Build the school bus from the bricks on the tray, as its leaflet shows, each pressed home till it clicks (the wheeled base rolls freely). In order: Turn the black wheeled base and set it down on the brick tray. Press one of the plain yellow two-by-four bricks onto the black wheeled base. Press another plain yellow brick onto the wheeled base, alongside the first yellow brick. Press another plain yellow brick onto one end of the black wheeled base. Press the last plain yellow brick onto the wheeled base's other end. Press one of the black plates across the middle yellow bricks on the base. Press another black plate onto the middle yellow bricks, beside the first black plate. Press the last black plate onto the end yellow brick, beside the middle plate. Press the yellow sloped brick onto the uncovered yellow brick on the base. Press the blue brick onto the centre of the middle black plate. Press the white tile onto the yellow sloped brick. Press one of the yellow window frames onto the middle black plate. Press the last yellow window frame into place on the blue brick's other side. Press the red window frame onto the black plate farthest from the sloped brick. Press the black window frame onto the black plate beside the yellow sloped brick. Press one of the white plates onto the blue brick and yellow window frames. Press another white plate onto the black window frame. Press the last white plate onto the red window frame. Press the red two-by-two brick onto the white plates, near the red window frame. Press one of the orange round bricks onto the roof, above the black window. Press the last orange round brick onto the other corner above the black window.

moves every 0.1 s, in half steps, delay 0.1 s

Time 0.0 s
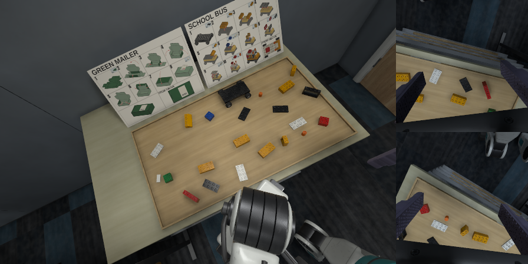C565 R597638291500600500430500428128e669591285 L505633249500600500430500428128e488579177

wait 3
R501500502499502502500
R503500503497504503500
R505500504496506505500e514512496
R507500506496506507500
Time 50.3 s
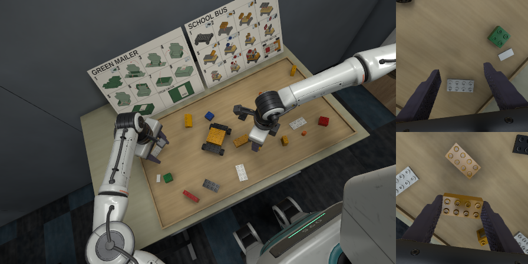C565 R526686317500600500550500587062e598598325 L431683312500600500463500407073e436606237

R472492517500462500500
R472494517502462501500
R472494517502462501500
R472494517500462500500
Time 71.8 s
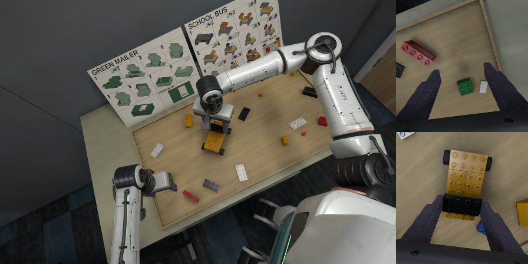C565 R488683332500600500407500537063e561612347 L436683274500600500402500479073e450609200

hold
hold
R495512494
R493524489
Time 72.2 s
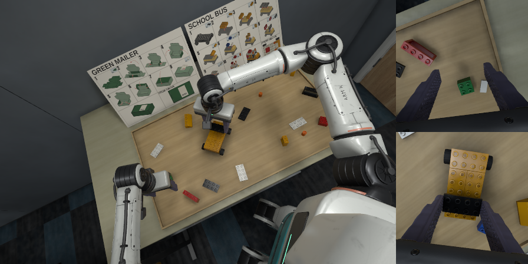C565 R488683333500600500407500538063e562612347 L436683274500600500402500480073e451609201

R496524493
R499516498
R500510500
R500512500
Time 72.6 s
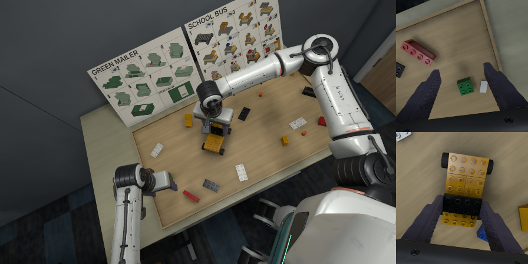C565 R487687331500600500407500538063e560614347 L436683274500600500402500480073e451609201

R500522500
R500536500
R501538502
R503530505501500498500
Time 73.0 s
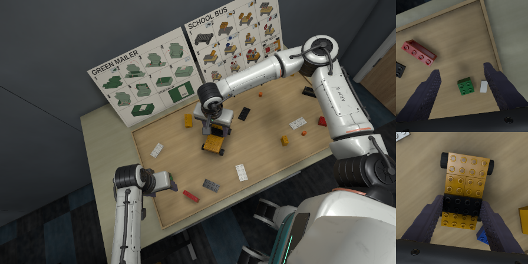C565 R487689331499600500407499537063e560615348 L436683274500600500402500480073e451609201

hold
hold
hold
R501516504501500498510
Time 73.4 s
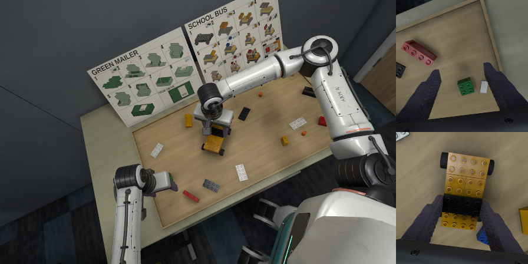C565 R487689331499600501407499537063e560615348 L436683274500600500402500480073e451609201

R501504504
R501500502
hold
hold
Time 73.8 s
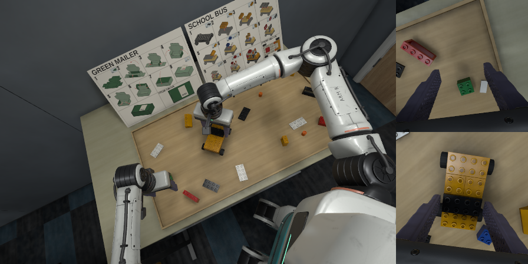C565 R487689331500600500407500538073e560615348 L436684274500600500402500480073e451609201

R500496500 L498500499
R500486500 L481502492
R499474496500500500505 L461502482
R494472471 L440500472
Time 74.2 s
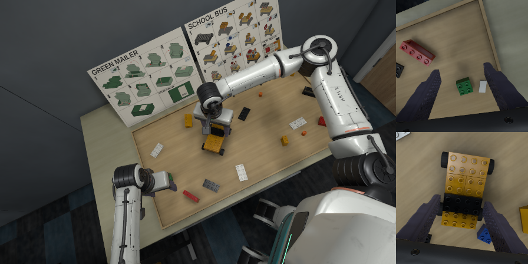C565 R487688331500600501407500537073e560614347 L435683274500600500402500480073e450609200

R488476442498502499500 L427500466
R484486420500504500500e465480490 L436500471
R483496409500504500500e455478484 L458500481
R483502408500504500500e447480480 L479500492
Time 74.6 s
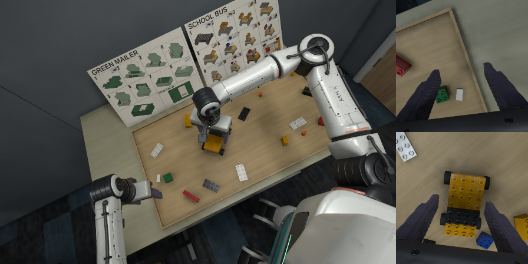C565 R485683320500600501408500539078e555611346 L421683267500600500402500480073e448612197

R482502407
R482504405498504499500
R482508407
R482518411498504501500
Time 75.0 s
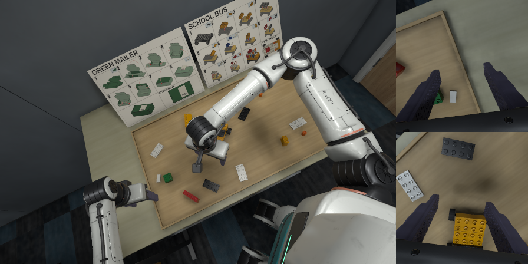C565 R481683299500600501409500542078e542607341 L418683266500600500402500480073e448612197

R485526418499504502500
R489522438
R493516460498502499500
R495508482
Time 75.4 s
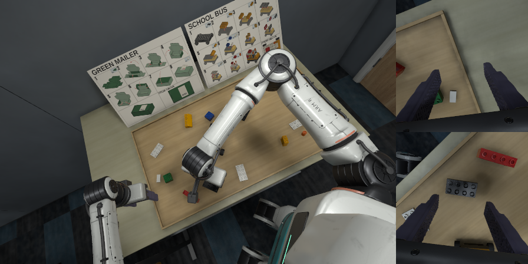C565 R478688282500600501410500544078e530608334 L418683266500600500402500480073e448612197

hold
hold
hold
hold
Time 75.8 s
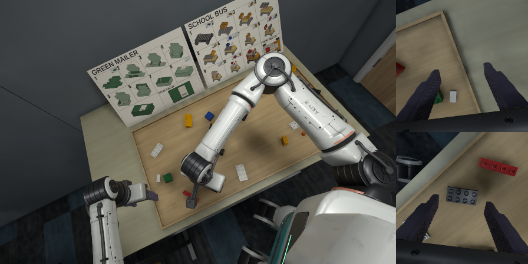C565 R477689279500600500410500545078e528608333 L418683266500600500402500480073e448612197

R502518501
R502538501e496510501
R501550502
R500552500500500500491
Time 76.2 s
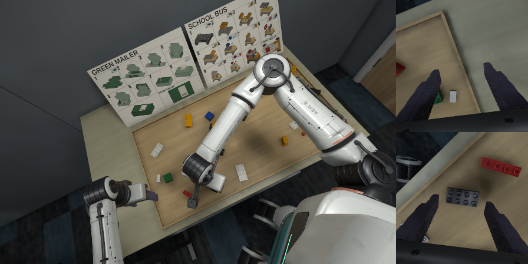C565 R477693279500600500410500545078e528609333 L418683266500600500402500480073e448612197

R498540499
R500524500
R500510500
hold
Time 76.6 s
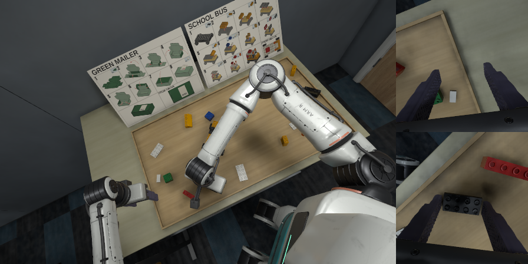C565 R477701280500600500411500545069e526614333 L418683266500600500402500480073e448612197

R500500500
R500500500500500500460
R500500500500500500460
R500500500500500500490
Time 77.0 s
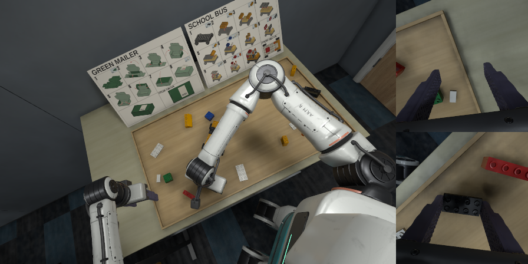C565 R477702280500600500410500545063e526614333 L418683266500600500402500480073e448612197

R500500500500500500490
R500496500500500500490
R500478500
R501458502
R502442515
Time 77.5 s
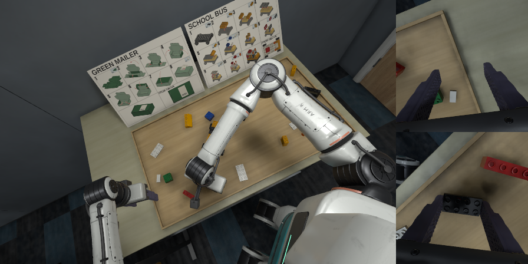C565 R477698280500600500410500545063e526613333 L418683266500600500402500480073e448612197

R505434533500498500500
R510440559500496500500
R513454583500496500500
R513472596500496500500e566496532
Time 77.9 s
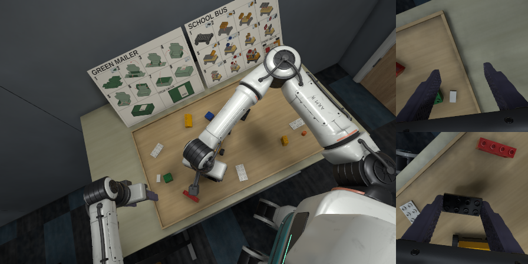C565 R479685290499600500410500543063e534608337 L418683266500600500402500480073e448612197

R516488601501496498500e563500527
R515498598502496499500
R513502589502496501500
R511502574502496501500
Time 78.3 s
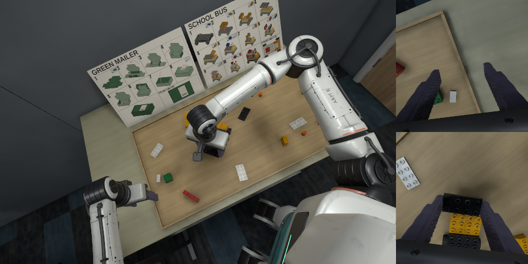C565 R482683311500600500408500540063e548609343 L418683266500600500402500480073e448612197

R510500559502496499500
R507500540
R503502524
R501500511500500500500
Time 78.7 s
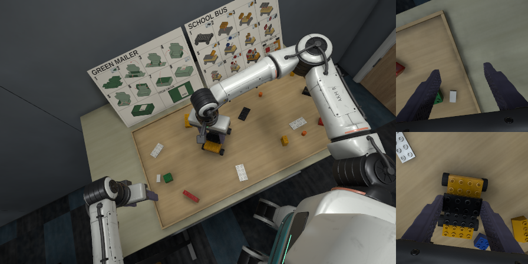C565 R484683323500600500407500538063e555611346 L418683266500600500402500480073e448612197

hold
R500500500
hold
R500502500
R500512500
R499524502
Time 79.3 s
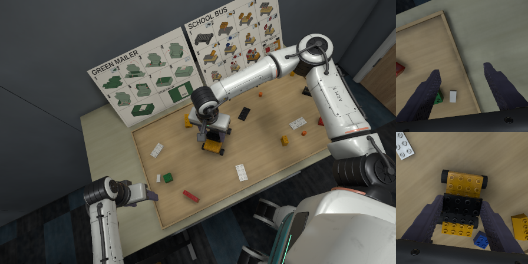C565 R484683324500600500407500537063e556611346 L418683266500600500402500480073e448612197

R499522502
R500516500
R500512500
R500512500
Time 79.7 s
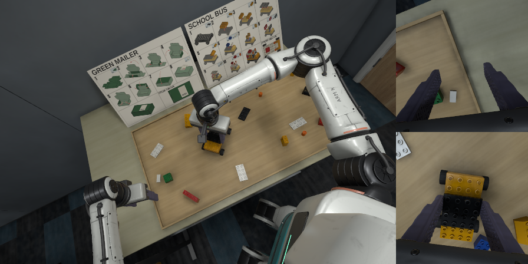C565 R484687324500600500407500537063e556613346 L418683266500600500402500480073e448612197

R500522500
R500534500
R501536502
hold
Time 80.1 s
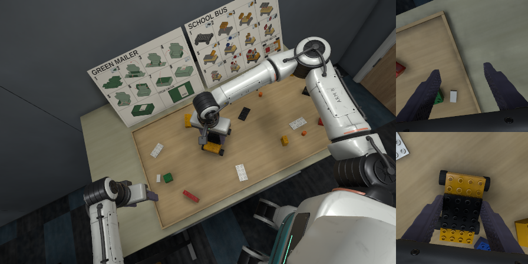C565 R484689323499600500407499538063e555614346 L418683266500600500402500480073e448612197

hold
hold
hold
R501516502501500498510
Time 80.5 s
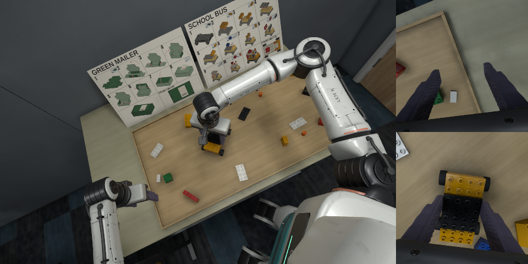C565 R484689323499600500407499538063e555614346 L418683266500600500402500480073e448612197

R501504502
R501500502
hold
hold
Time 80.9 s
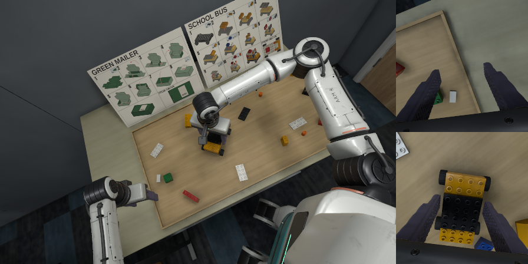C565 R484690324500600500407500538073e555614346 L418683266500600500402500480073e448613197

R500496500
R500486500e502488499
R501474502499502502505e507482498
R508474509500512500500e514492502
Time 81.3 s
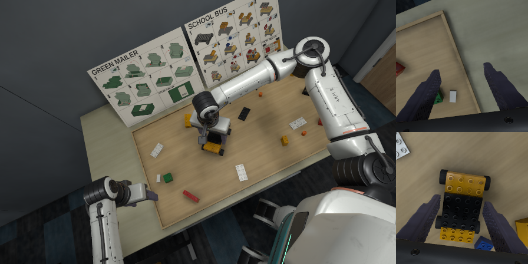C565 R484688324500600501407500538073e555613346 L418683266500600500402500480073e448612197

R516480515500524500500e522498504
R523488521500532500500e528496504
R524492524500536500500
R524496524498536499500
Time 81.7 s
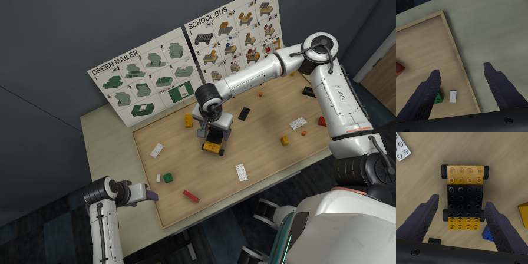C565 R488683327500600501415499552078e560611347 L418683266500600500402500480073e448612197

R527500522498536499500
R527502522500536500500
R524500524502536501500
R524500524500536500500
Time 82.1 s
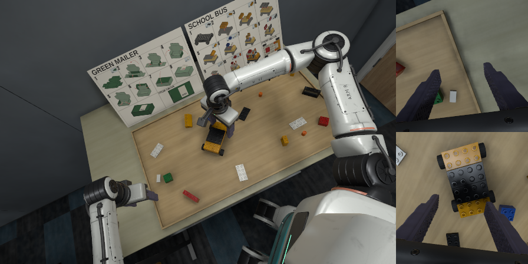C565 R493683332500600500433500574078e567613348 L418683266500600500402500480073e448612197

R524500524501536498500
R524500524501538498500
R524500524500538500500
R524502524500536500500
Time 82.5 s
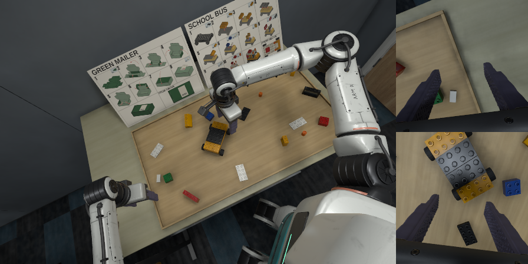C565 R499683337500600500457500590078e573614348 L418683266500600500402500480073e448612197

R524500524500536500500
R524500524500536500500
R524500524500536500500
R524502524500536500500
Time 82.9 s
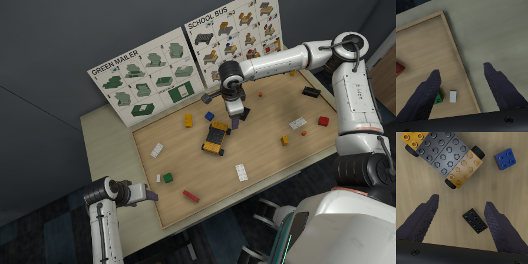C565 R504683343500600500484500599078e579617348 L418683266500600500402500480073e448612197

R526504524500536500500e524502497
R526506524501536498500
R525506522500536500500
R525510522500536500500
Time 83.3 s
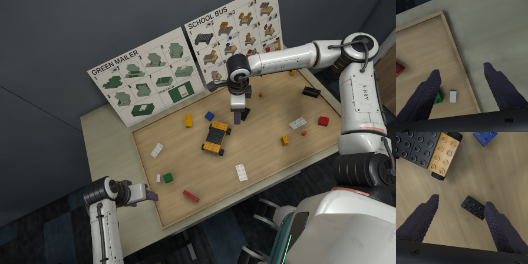C565 R510684348500600500512500599078e585618348 L418683266500600500402500480073e448612197

R524514524500536500500
R524516524501536498500
R523516521501534498500
R518514518502526501500
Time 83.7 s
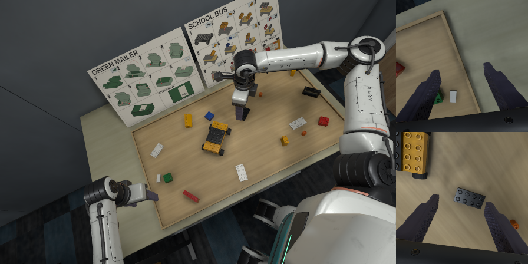C565 R515686353500600500539500592078e590621347 L418683266500600500402500480073e448612197

R511510512502516501500
R505504506500508500500
hold
R500500500
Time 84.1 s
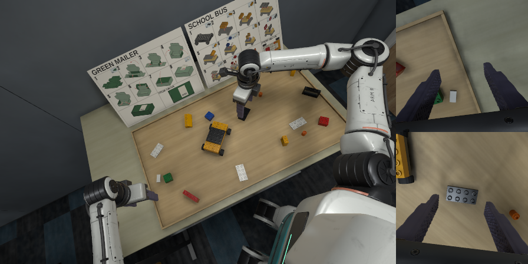C565 R518689356500600500552500585078e593622347 L418683266500600500402500480073e448612197

hold
R500504500
R500518500
R498536499
R498550499
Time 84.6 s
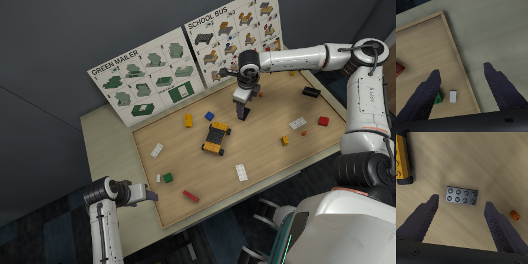C565 R518690356500600500552500585078e593622347 L418683266500600500402500480073e448612197

R499552502500500500491
R499540502
R500524500
R500510500
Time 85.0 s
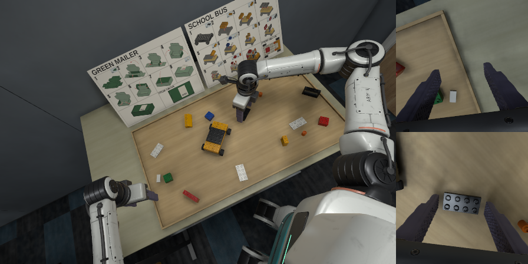C565 R518701356500600500552500585078e592624347 L418683266500600500402500480073e448612197

R500504500
hold
R500500500500500500460
R500498500500500500460
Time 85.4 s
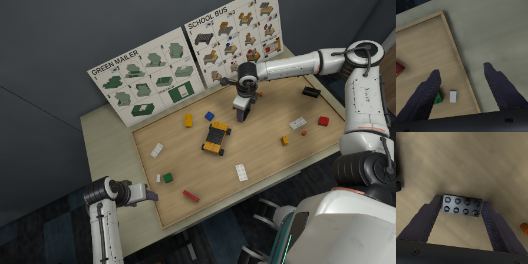C565 R518702356500600500552500585069e592624347 L418683266500600500402500480073e448612197

R500498500500500500490
R500500500500500500490
R500490500500500500490
R500468500
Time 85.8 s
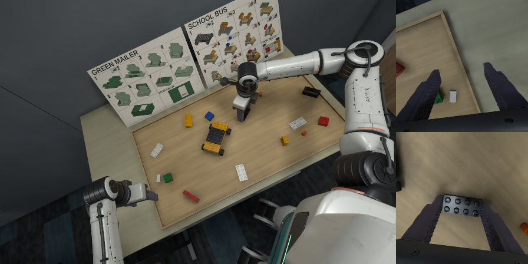C565 R518702356500600500552500585063e592624347 L418683266500600500402500480073e448612197

R495450494500494500500
R487440486500484500500
R482442478500474500500e480480503
R476454474501468498500e478476504
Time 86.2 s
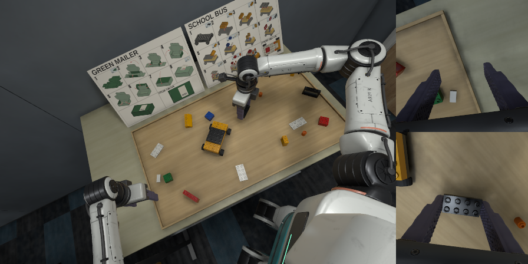C565 R517692355499600500547500588063e592623347 L418683266500600500402500480073e448612197

R475468472501466498500
R473478471498464499500
R473484471498464501500
R475490472500464500500
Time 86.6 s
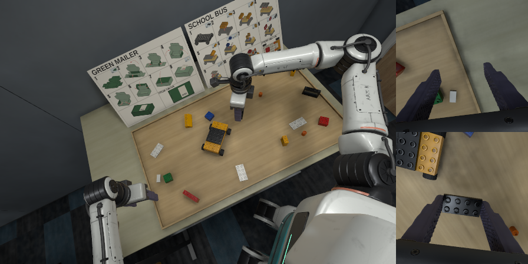C565 R511684349500600500523500597063e586618348 L418683266500600500402500480073e448612197

R473496471500464500500
R473498471500464500500
R473500471499464502500
R473500471499464502500
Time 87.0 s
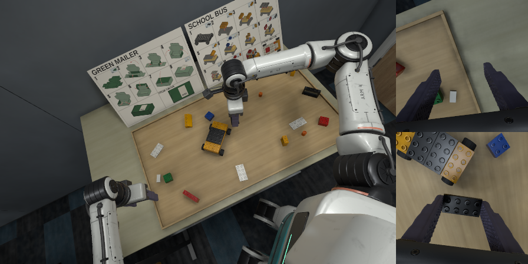C565 R505683342500600500495500600063e580616348 L418683266500600500402500480073e448612197

R474500469500464500500e467484499
R474500469500464500500
R473500471500464500500
R475502472500464500500
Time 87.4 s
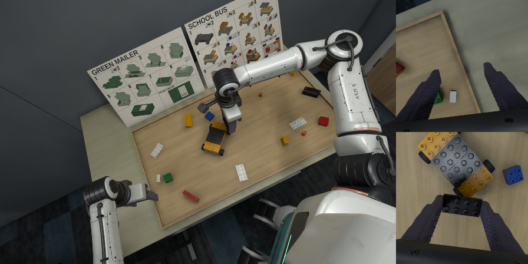C565 R499683336500600500467500594063e573614348 L418683266500600500402500480073e448612197

R473500471500464500500
R473500471498464499500
R475500472498466501500
R473500471499466502500
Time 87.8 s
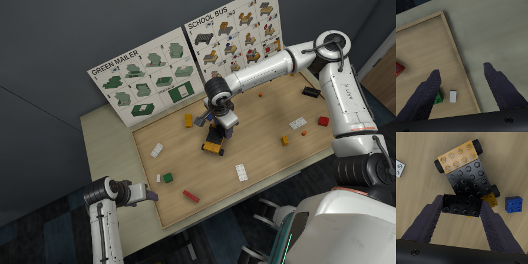C565 R493683329500600500442500581063e566612348 L418683266500600500402500480073e448612197

R473500471500464500500
R473502471500464500500
R475502472500464500500e467492492
R476500474500466500500e469488491
